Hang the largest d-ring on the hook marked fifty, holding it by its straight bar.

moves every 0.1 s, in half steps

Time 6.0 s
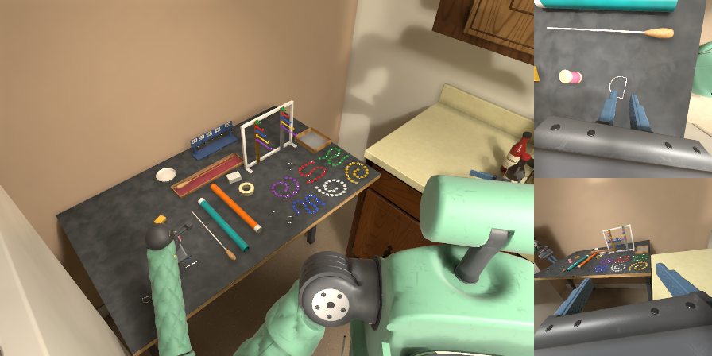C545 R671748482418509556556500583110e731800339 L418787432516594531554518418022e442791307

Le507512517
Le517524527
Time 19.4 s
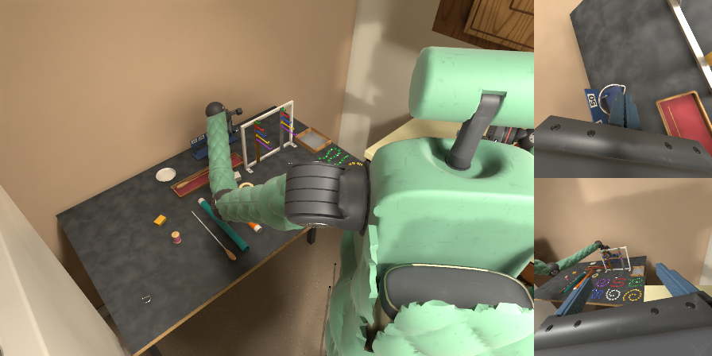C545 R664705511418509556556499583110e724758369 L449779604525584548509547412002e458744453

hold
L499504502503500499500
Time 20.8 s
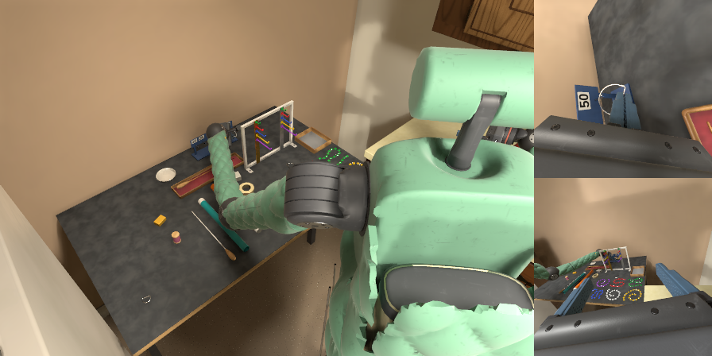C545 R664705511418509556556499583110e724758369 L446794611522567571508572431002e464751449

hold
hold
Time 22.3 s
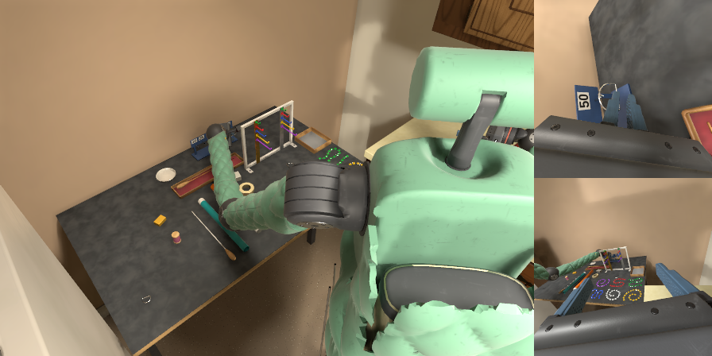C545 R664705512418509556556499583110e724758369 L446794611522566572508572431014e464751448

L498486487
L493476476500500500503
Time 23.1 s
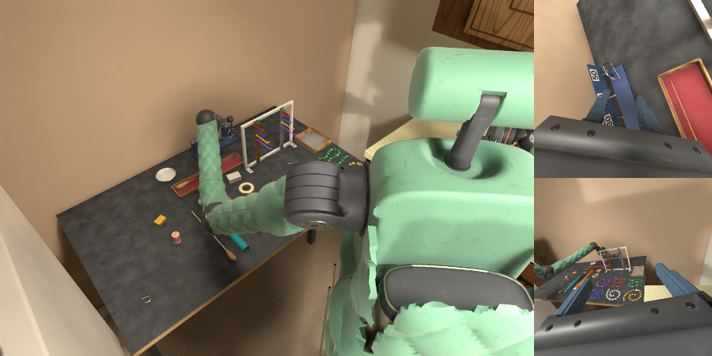C545 R664705511418509556556499583110e724758369 L437778596517580557504558418045e450748441

L473464469479500505500e476468519
L486478481486502504500e490480518
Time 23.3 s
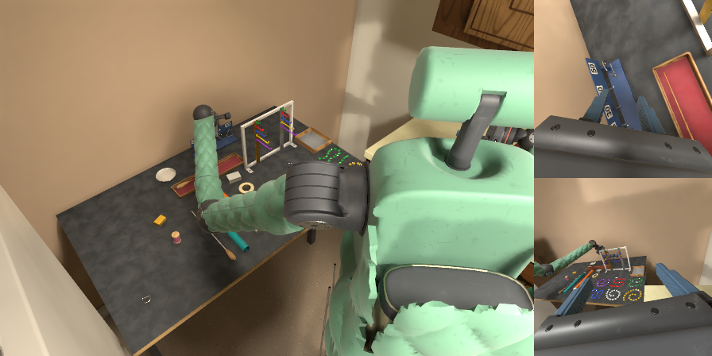C545 R664705512418509556556499583110e724758369 L433774593515585550503550414050e447745441

hold
L502492496
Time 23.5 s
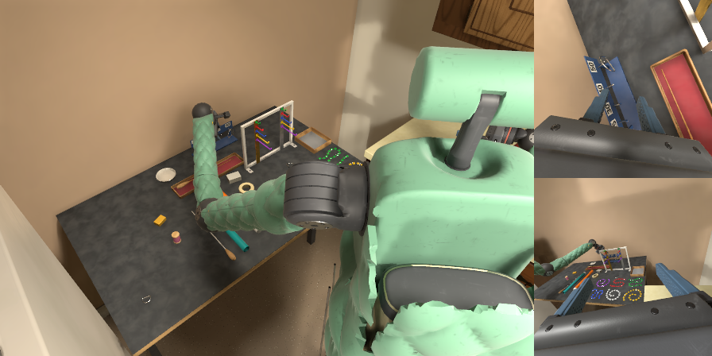C545 R663705512418509556556499583110e724758369 L433774592515586548502549413050e446744442

hold
hold
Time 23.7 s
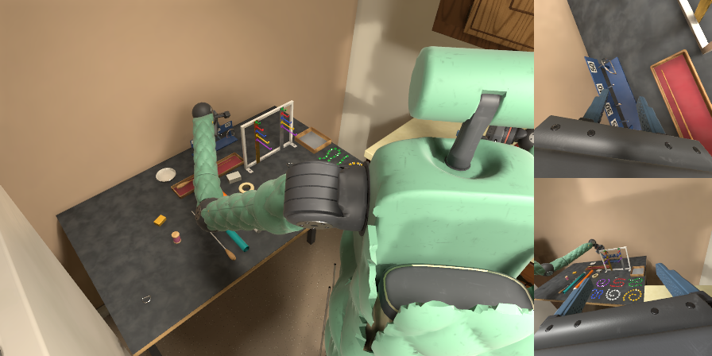C545 R664705512418509556556499583110e724758369 L433773592515586548502549413050e446744442

hold
hold
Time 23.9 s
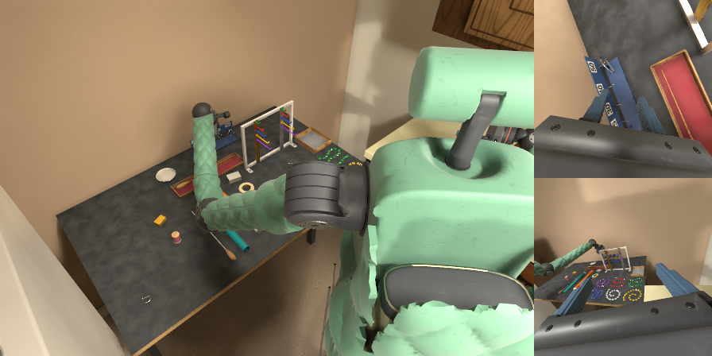C545 R663705512418509556556499583110e724758369 L433773592515586548502549413050e446744442

hold
hold
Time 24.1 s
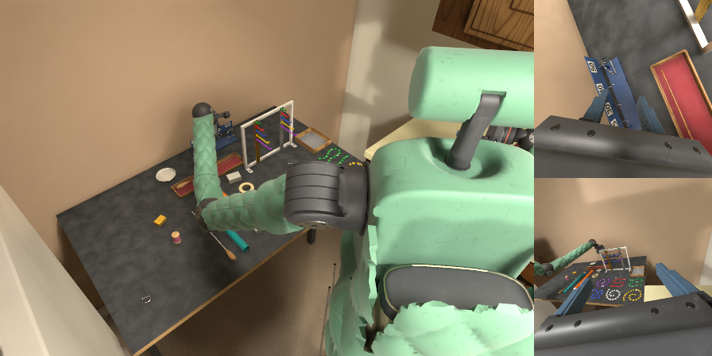C545 R663705512418509556556499583110e724758369 L433773592515586548502549413050e446744442

hold
hold
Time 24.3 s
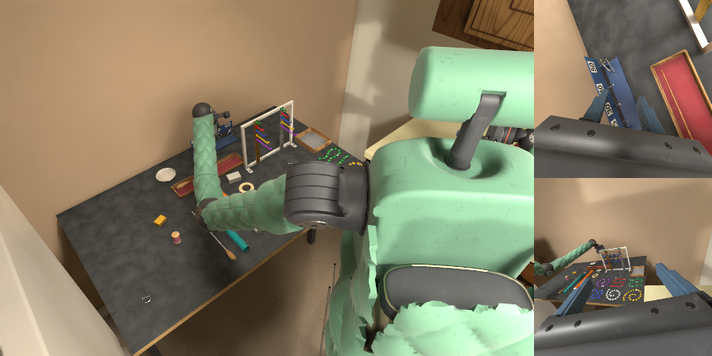C545 R663705512418509556556499583110e724758369 L433773592515586548502549413050e446744442

hold
hold
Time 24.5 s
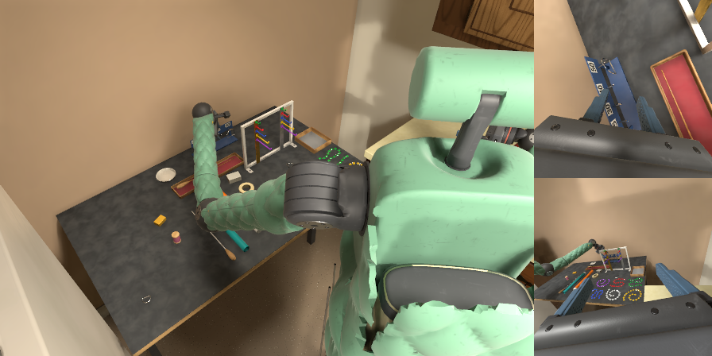C545 R663705512418509556556499583110e724758369 L433773592515586548502549413050e446744442

hold
hold
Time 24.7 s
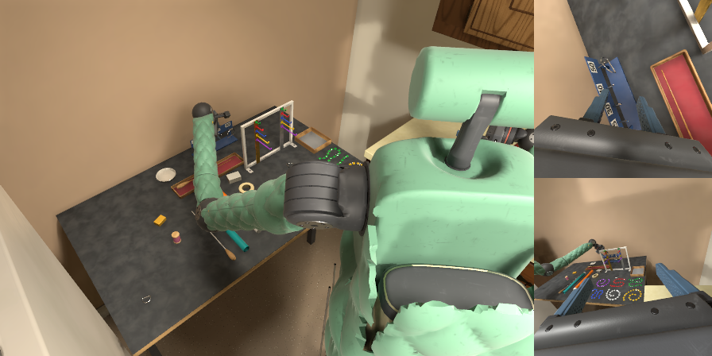C545 R664705512418509556556499583110e724758369 L433773592515586548502549413050e446744442

hold
hold
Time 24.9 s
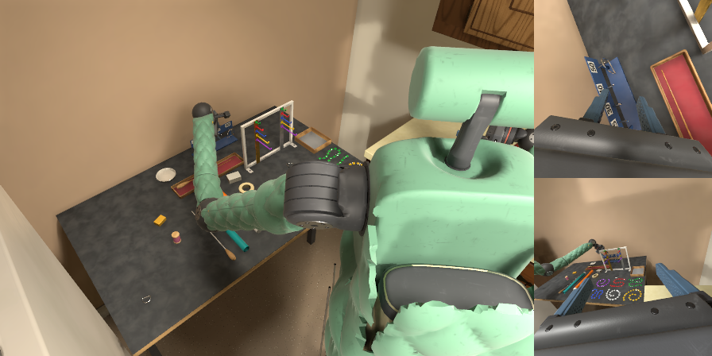C545 R663705512418509556556499583110e724758369 L433773592515586548502549413050e446744442

hold
hold
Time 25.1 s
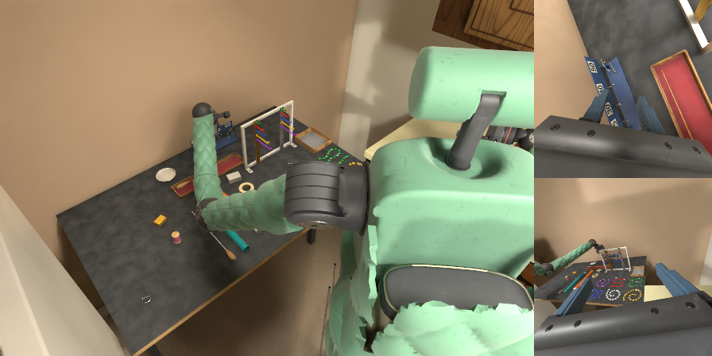C545 R663705512418509556556499583110e724758369 L433773592515586548502549413050e446744442

hold
hold
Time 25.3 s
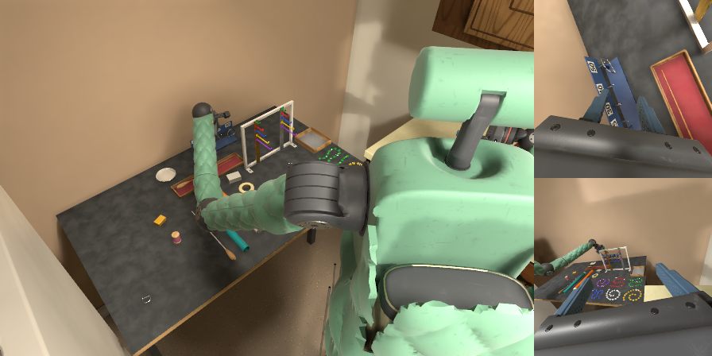C545 R663705512418509556556499583110e724758369 L433773592515586548502549413050e446744442

hold
hold
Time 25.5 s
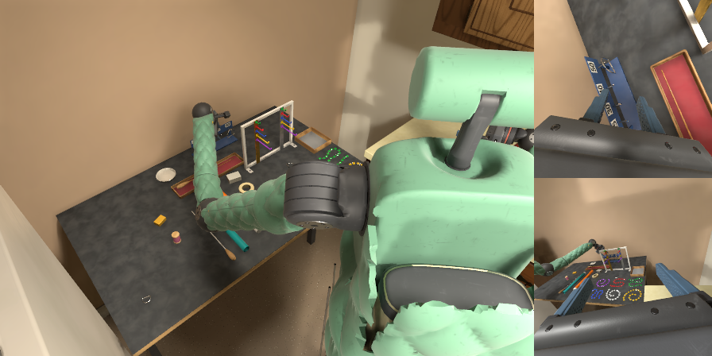C545 R663705512418509556556499583110e724758369 L433773592515586548502549413050e446744442

hold
hold
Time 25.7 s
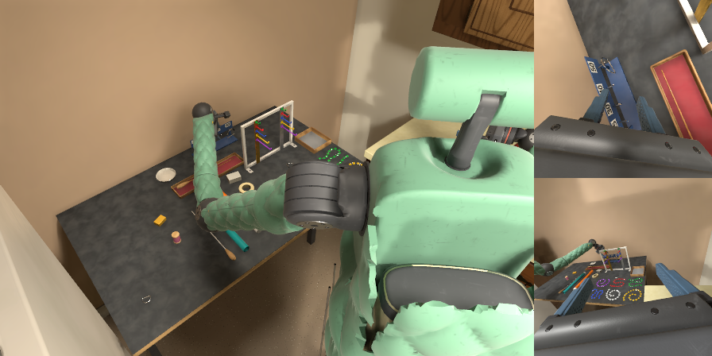C545 R663705512418509556556499583110e724758369 L433773592515586548502549413050e446744442

hold
hold
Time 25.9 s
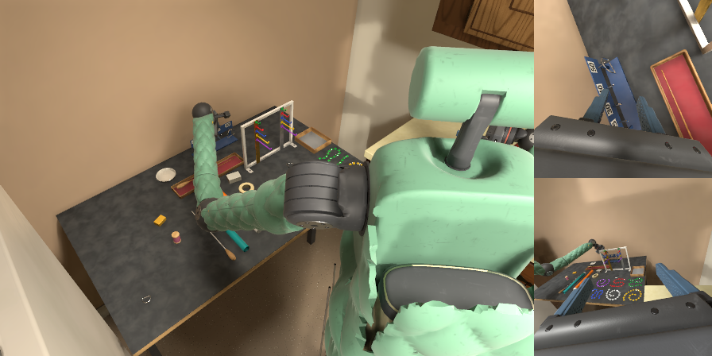C545 R663705512418509556556499583110e724758369 L433773592515586548502549413050e446744442

hold
hold
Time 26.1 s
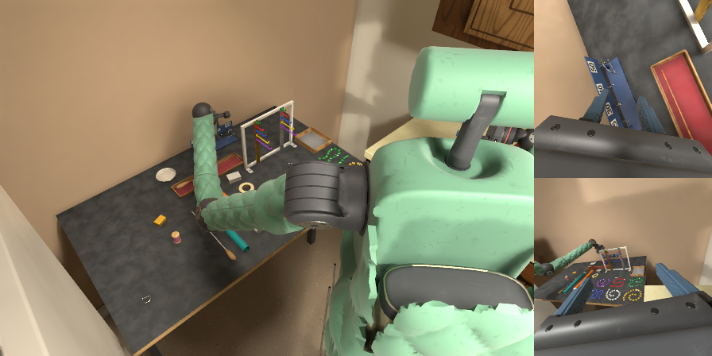C545 R663705512418509556556499583110e724758369 L433773592515586548502549413050e446744442

hold
hold
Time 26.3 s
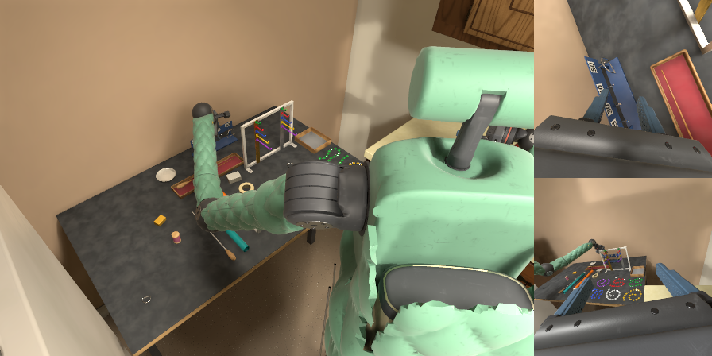C545 R663705512418509556556499583110e724758369 L433773592515586548502549413050e446744442

hold
hold
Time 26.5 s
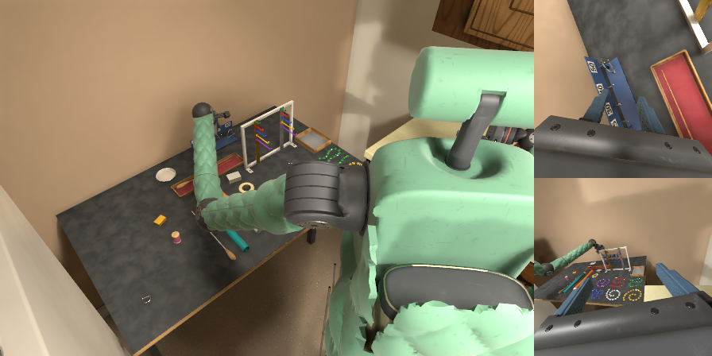C545 R663705512418509556556499583110e724758369 L433773592515586548502549413050e446744442

done
